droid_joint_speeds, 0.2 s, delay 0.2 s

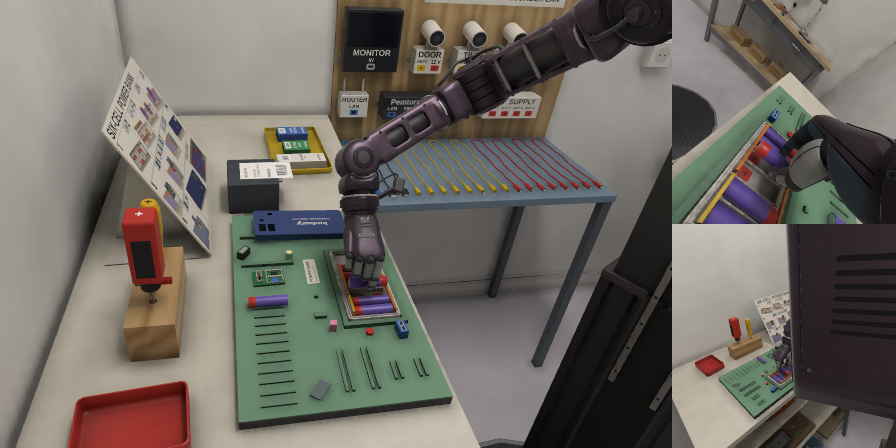R joints -21 52 3 86 93 -60 -85, 298 -362 58, 0 0 -100, 46 89 0, 5, tips 13 27 104, 13 53 105, 6 38 52, -8 36 47, -18 35 43. Torso joints 870. Base. Camera 778 101 603, -55 -63 -55, -78 62 7

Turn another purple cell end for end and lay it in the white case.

[-0.18, -0.10, 0.12, 0.15, -0.11, 0.26, -0.18, 1.00, 0.000, 0.000, 0.000, 0.000, 0.000, 0.000, 0.000, 0.000, 0.000, 0.000, 0.000, 0.000, 0.000, 0.000, 0.000, 0.000, 0.000, 0.000, 0.00]
